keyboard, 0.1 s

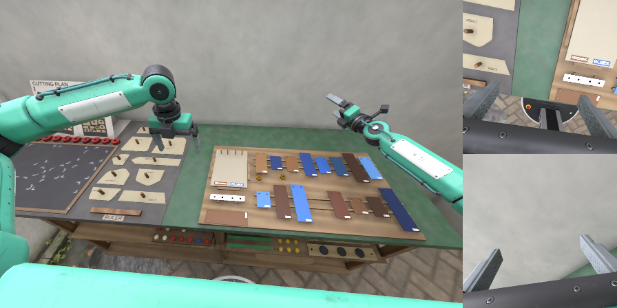R 437 372 642, -31 3 95, 62 76 18, 110. L -170 377 387, 0 100 0, 100 0 -7, 110. Base. Camera 1450, 0 72 69, 100 0 0

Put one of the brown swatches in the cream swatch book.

R> a8 f8 s1 k2 q5 l8
